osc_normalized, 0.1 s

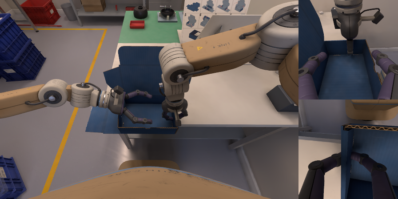R 329 -109 835, -1 -16 -99, 0 99 -16, 3, tips 0 -9 143, 0 10 143. L 335 4 919, -1 -94 -33, -100 1 0, 93, tips 0 57 147, 0 -53 147. Base. Head 0 56. Camera 94 2 1337, 56 0 -83, 0 -100 0

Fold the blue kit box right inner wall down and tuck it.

[0.000, 0.000, 0.000, 0.000, 0.000, 0.000, 1.00, 0.000, 0.000, 0.000, 0.000, 0.000, 0.000, 0.007, -0.095, -0.016, 0.008, 0.003, 0.005, -0.53, 0.000, 0.000, 0.000, 0.000, 0.000, 0.000, 0.000, 0.000, 0.000, 0.000, 0.000]
